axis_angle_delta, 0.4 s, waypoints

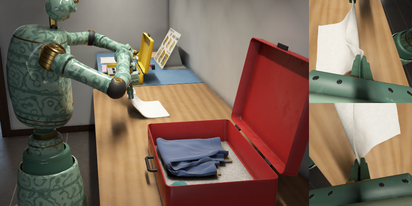R 448 -101 125, 14 -1 -99, 98 -17 14, 3. L 459 134 128, -11 -64 -76, -93 33 -14, 3. Base. Camera 165 -2096 731, 19 93 -30, 98 -20 -2

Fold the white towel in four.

right position: 2.1 0.3 0.0; rotation: 0.18 0.54 0.82 0.1; gripper: 0.0
left position: 2.0 0.5 -0.1; rotation: -0.85 0.43 0.31 1.3; gripper: 0.0
